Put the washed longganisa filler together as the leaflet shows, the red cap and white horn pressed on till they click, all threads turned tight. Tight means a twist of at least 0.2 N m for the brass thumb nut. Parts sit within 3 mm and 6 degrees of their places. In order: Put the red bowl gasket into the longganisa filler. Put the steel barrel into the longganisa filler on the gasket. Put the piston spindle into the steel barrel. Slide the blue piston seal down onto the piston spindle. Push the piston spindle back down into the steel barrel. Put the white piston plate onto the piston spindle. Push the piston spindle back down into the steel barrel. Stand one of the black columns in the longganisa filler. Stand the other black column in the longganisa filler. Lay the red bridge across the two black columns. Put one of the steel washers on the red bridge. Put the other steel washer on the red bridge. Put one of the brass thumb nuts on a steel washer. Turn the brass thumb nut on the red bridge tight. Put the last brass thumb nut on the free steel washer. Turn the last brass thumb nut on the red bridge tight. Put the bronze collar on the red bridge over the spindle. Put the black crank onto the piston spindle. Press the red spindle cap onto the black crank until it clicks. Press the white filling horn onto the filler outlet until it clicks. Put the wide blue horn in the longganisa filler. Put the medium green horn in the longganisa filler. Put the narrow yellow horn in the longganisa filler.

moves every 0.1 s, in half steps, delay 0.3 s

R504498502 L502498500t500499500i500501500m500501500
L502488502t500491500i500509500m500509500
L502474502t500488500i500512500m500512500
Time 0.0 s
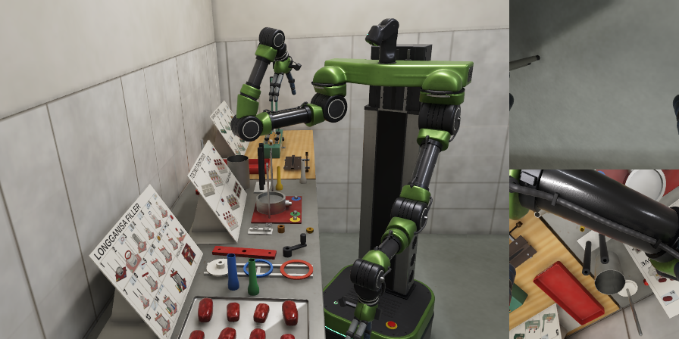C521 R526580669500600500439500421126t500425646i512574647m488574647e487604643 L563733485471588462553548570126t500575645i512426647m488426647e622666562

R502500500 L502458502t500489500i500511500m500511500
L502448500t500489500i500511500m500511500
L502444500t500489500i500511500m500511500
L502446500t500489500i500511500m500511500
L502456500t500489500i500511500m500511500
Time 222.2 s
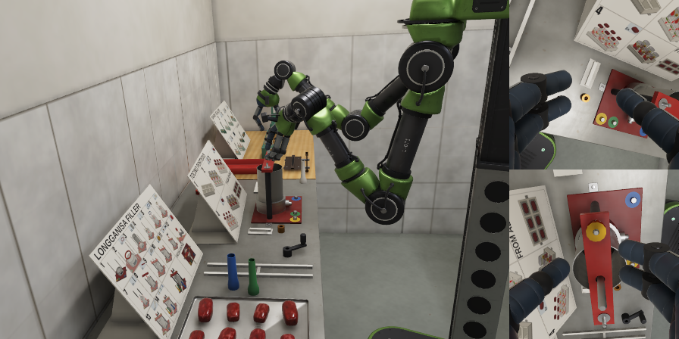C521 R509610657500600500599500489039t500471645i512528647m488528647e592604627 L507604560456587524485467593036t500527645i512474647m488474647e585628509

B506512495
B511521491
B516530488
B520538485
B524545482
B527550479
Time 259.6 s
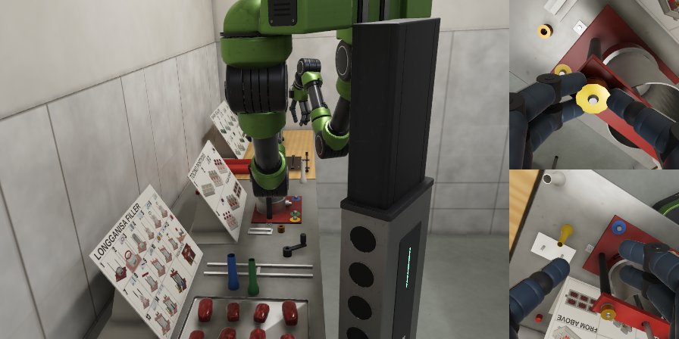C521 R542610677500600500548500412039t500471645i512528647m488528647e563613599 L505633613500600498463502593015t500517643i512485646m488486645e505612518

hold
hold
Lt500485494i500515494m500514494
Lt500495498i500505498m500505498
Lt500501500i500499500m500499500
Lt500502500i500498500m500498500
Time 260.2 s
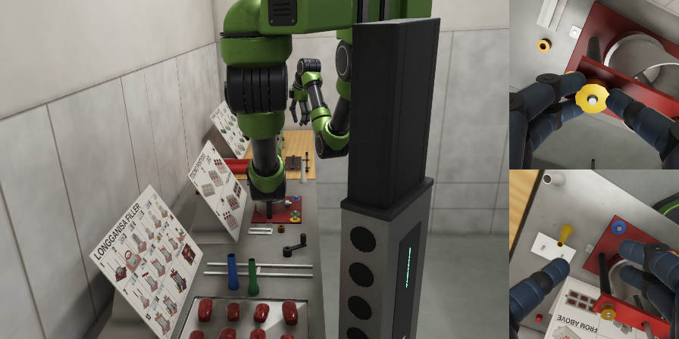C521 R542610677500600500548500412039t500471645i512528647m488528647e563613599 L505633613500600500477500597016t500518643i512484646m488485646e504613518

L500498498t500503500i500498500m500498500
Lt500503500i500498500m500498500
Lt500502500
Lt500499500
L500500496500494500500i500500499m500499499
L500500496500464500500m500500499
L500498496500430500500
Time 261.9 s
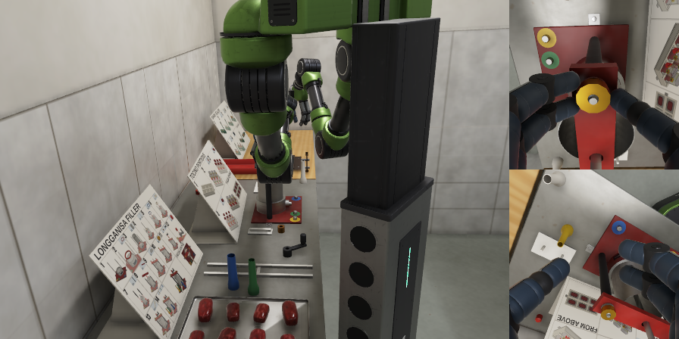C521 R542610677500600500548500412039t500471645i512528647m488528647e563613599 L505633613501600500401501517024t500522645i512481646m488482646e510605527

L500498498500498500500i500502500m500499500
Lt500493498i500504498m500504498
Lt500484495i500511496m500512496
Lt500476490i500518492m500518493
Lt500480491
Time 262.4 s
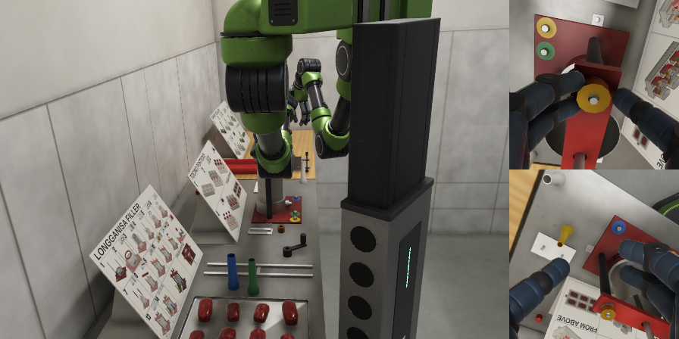C521 R542610677500600500547500412039t500471645i512528647m488528647e563613599 L505633613500600500400500503024t500524646i512484647m488482647e510602530

L500498496500506500500i500518493m500517494
L500496498500536500500
L502496498500572500500t500481492m500517493
L500496498500600500500i500518492m500517493
L500498498502614500500
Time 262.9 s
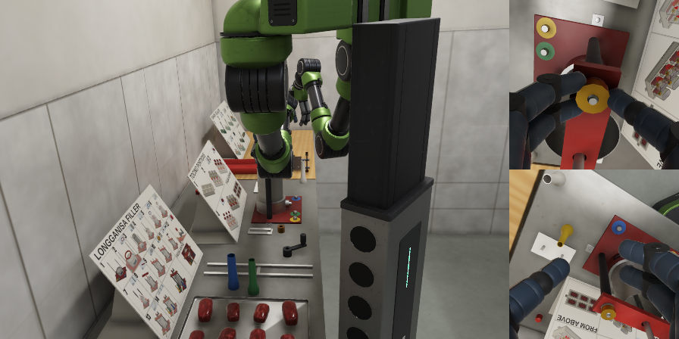C521 R542610677500600500548500412039t500471645i512528647m488528647e563613599 L505633613500600500400500504016t500518644i512485646m488485646e510602530

L500498498502618500500t500478490i500520491m500518492
L500496498502620500500m500519492
L500496498502620500500
L500496498504614500500
L500496498504584500500
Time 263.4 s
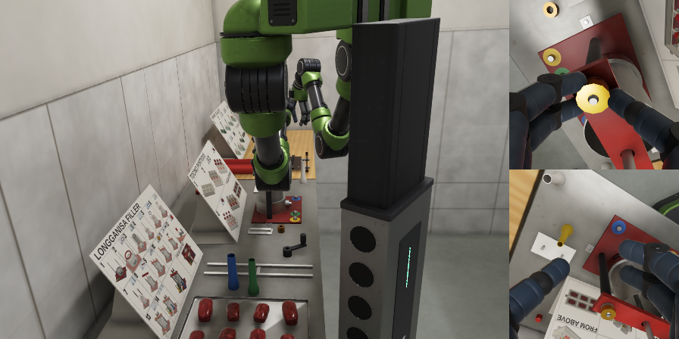C521 R542610677500600500548500412039t500471645i512528647m488528647e563613599 L505633613501600499425501566016t500518644i512485646m488486646e508608523

hold
hold
hold
hold
hold
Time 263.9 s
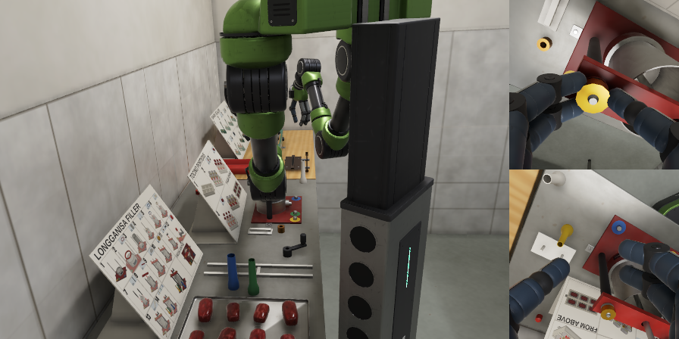C521 R542610677500600500547500412039t500471645i512528647m488528647e563613599 L505633613500600500476501597016t500518644i512485646m488486646e504613518

Lt500483493i500516493m500514494
Lt500494498i500505498m500505498
Lt500501500i500499500m500499500
Lt500502500i500498500m500498500
Lt500503500i500498500m500498500
L500498498t500503500i500498500m500498500
Li500498500
Lt500499500
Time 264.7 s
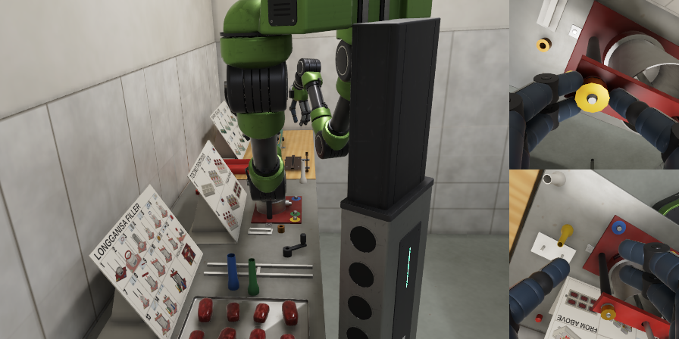C521 R542610677500600500547500412039t500471645i512528647m488528647e563613599 L505633614500600500476500597021t500521644i512482647m488482646e504613518

Lm500499499
hold
L500498496500496500500
L500500496500468500500
L500500496500438500500t500501500i500497499m500498500
L500500496500412500500t500502501i500497500m500497501
L500498496500400502500t500503501
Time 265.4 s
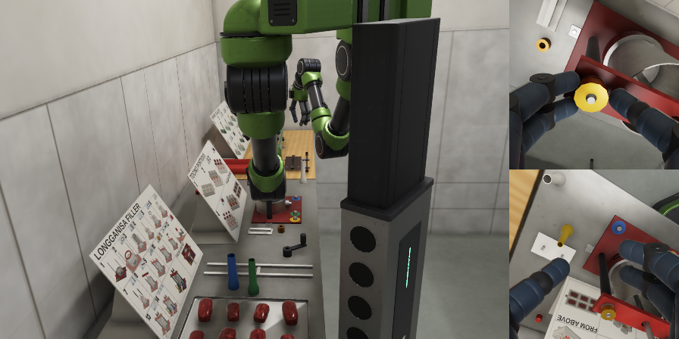C521 R542610677500600500548500412039t500471645i512528647m488528647e563613599 L505633614501600500473500596023t500521644i512480647m488480645e504613518

L500496498500394502500t500503501m500498501
L500496498500398502500t500498501i500504500m500503501
L500496498500426502500t500496500i500505500m500504500
L498498496500456502500t500496500i500505500m500505500
Lt500495500i500505500m500506500
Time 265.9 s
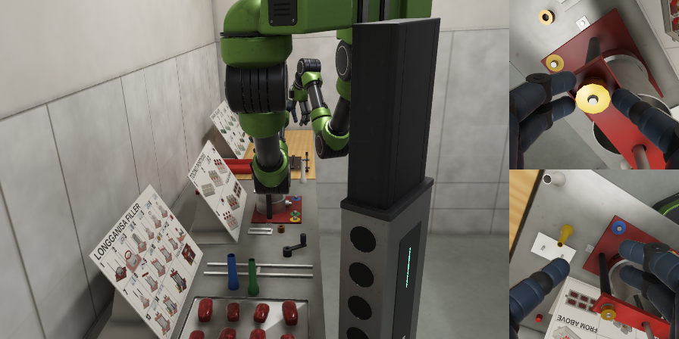C521 R542610677500600500547500412039t500471645i512528647m488528647e563613599 L505633613501600500420501560028t500523645i512478647m488478647e508609523

Lt500495500i500505500m500505500
Lt500499500i500501500m500501500
Lt500491496i500508497m500507497
Lt500481491i500515494m500515494
L500498498500506500500t500475487i500520491m500520491
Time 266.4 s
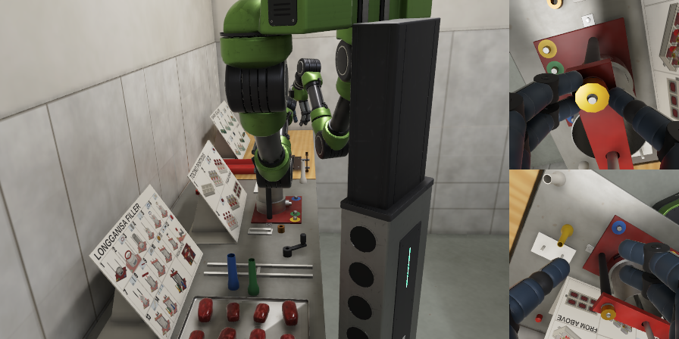C521 R542610677500600500548500412039t500471645i512528647m488528647e563613599 L505633613500600500410500544019t500519646i512483647m488483647e509607525

L502498498500534500500
L502496496500564500500i500520492m500519492
L502496496502590500500t500477489
L502496496502602500500i500520491
L502496496502606500500
L502496496502604500500
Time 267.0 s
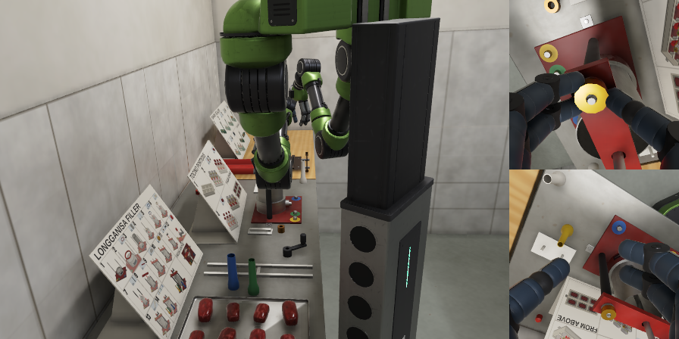C521 R542610677500600500548499412039t500471645i512528647m488528647e563613599 L505633613500600499417501555015t500517644i512484646m488485646e509608524

L502496496502578500500
L500496496
hold
Li500523491m500513494
hold
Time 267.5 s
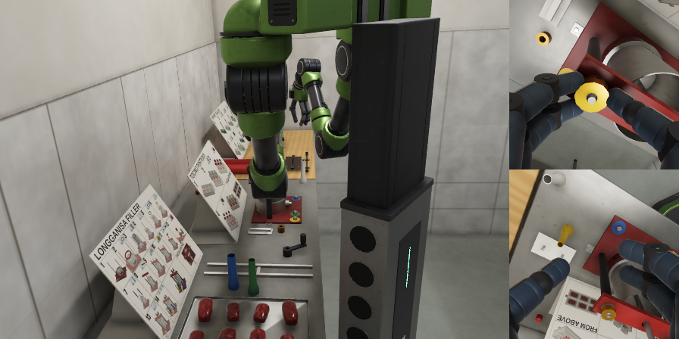C521 R542610677500600500547499412039t500471645i512528647m488528647e563613599 L506633614500600499468501595015t500517644i512483646m488487646e505612518

hold
Lt500482492i500518493m500510496
Lt500494498i500506498m500503499
Lt500501500i500499500m500499500
Lt500502500i500498500m500498500
Lt500503500i500497500m500498500
Lt500504500i500496500m500497500
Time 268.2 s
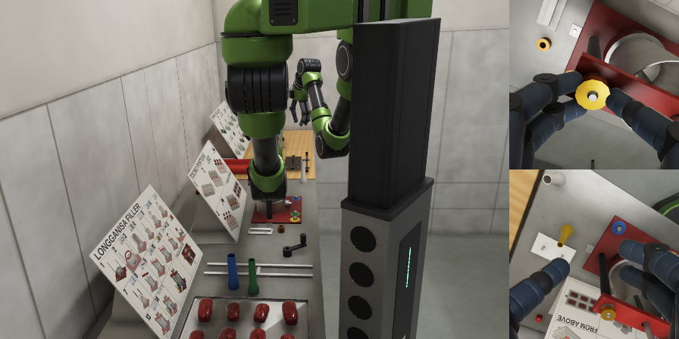C521 R542610677500600500547500412039t500471645i512528647m488528647e563613599 L506633614500600500476500597015t500517644i512482647m488487646e504613518

Lt500506501m500493500
Lm500492500
Lt500502501m500492500
Lm500497500
L500498498500494500500
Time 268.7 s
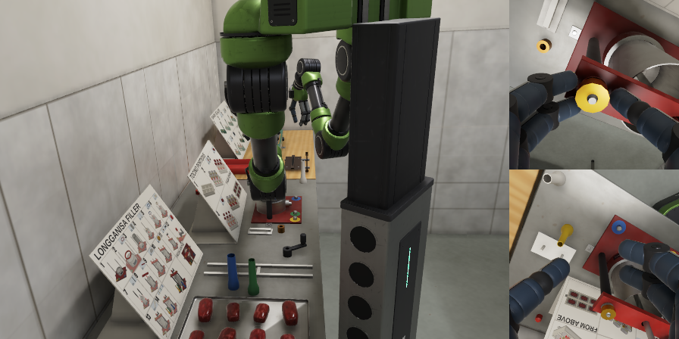C521 R542610677500600500548500412039t500471645i512528647m488528647e563613599 L505633613500600500476500597025t500522645i512478647m488482646e504613518

L500498496500468500500
L500498496500436500500
L500500496500412500500
L500500498500400500500
L500498498502396500500
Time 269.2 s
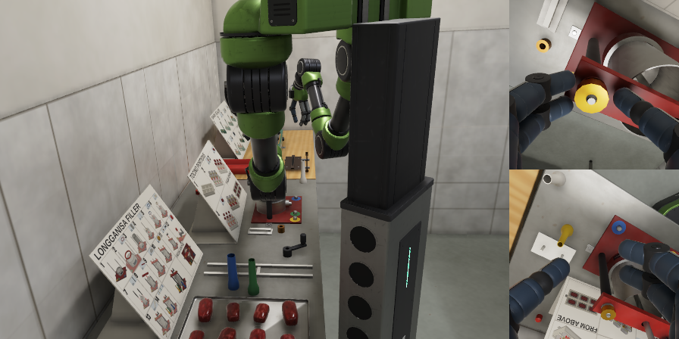C521 R542610677500600500548500412039t500471645i512528647m488528647e563613599 L505633614500600500473500596031t500524646i512477647m488476646e504613518

L500498498502398502500t500495500i500505500m500504500
L500496496502426502500i500506500
L500496496500456502500t500495500m500504500
Lt500495500i500506500m500505500
L500498496t500500499i500506499
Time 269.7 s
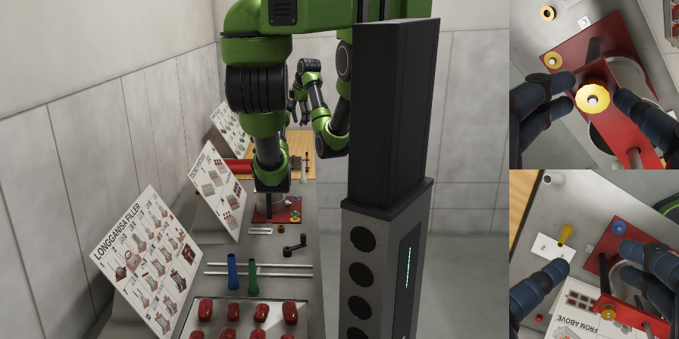C521 R542610677500600500547500412039t500471645i512528647m488528647e563613599 L505633613501600500417501555027t500522646i512479647m488477646e509608524

Lt500500499i500501499m500504500
Li500501499m500505500
hold
Lt500496499i500505499m500502499
Lt500486495i500512496m500509496
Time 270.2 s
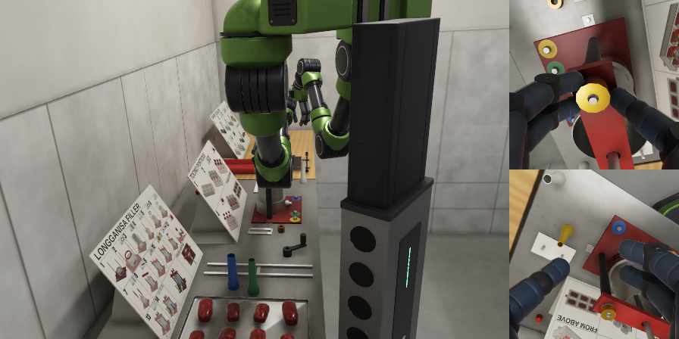C521 R542610677500600500548500412039t500471645i512528647m488528647e563613599 L505633613500600500410500544021t500521645i512483647m488483646e509607525

L500498498500506500500t500481492i500516494m500513494
L500498498500532500500
L500498498500564500500m500513495
L500496496500590500500i500516494
L500496496502602500500t500483493i500517493
L500496498502606500500t500480492i500520492m500513495
L500496496502602500500t500478490i500521491m500514494
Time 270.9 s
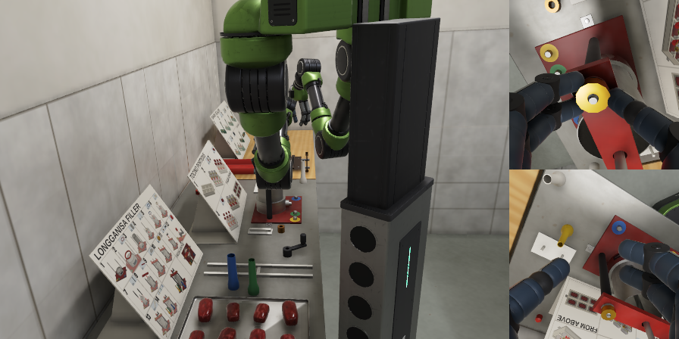C521 R542610677500600500548499412039t500471645i512528647m488528647e563613599 L505633613500600499417501556016t500518644i512483647m488486645e509608523

L498496496502576500500t500477489i500523490
Li500525489m500511495
Lt500478490m500508496
hold
hold
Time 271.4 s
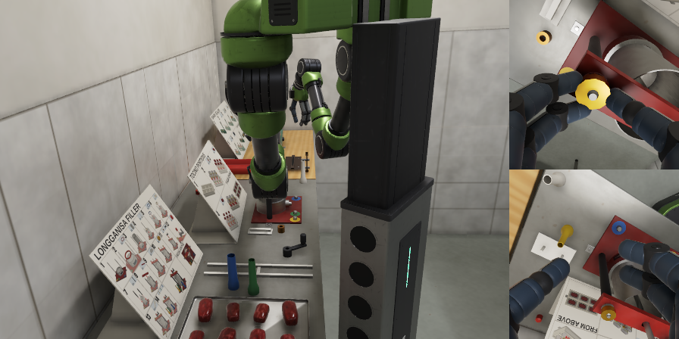C521 R542611677500600500547500412039t500471645i512528647m488528647e563613599 L506633614500600499469501595012t500516644i512482647m488492644e505612518

Li500527488
Lt500484493i500521492m500505498
Lt500494498i500507498m500502499
Lt500501500i500499500m500499500
Lt500502500i500498500m500498500
Lt500503500i500497500m500497500
Lt500504500i500497500m500496500
Lt500507501i500496499m500487501
L492496494500500500500t500505501i500498499m500484501
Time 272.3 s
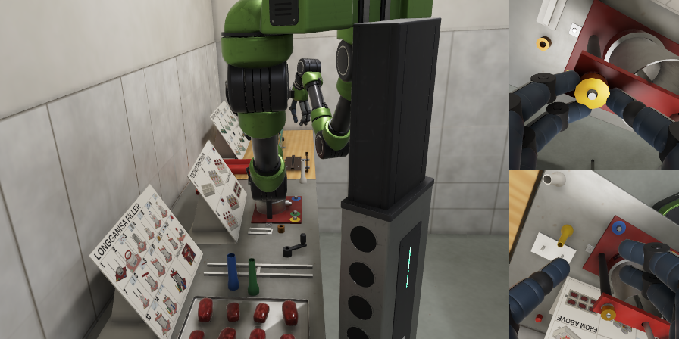C521 R542610677500600500547500412039t500471645i512528647m488528647e563613599 L506633614500600500476500597015t500518644i512480647m488491645e504613518

Lt500502501m500482501
Lt500501501m500489501
L502500498500494500500m500498501
L502500498500468500500m500503501
L502498498500436500500
